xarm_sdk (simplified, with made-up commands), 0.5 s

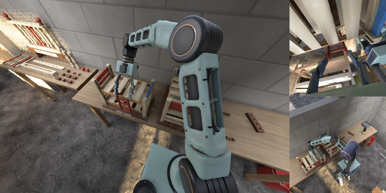R 286 413 262, -57 1 -82, -1 -100 -1, 81. Base. Camera -10 161 714, 57 21 -80, 35 -94 0
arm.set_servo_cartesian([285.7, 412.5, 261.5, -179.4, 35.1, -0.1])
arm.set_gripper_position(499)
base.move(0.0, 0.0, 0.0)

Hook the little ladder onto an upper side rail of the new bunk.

arm.set_servo_cartesian([295.5, 413.9, 256.1, -179.9, 34.8, 0.5])
arm.set_gripper_position(439)
base.move(0.0, -0.1, 0.0)
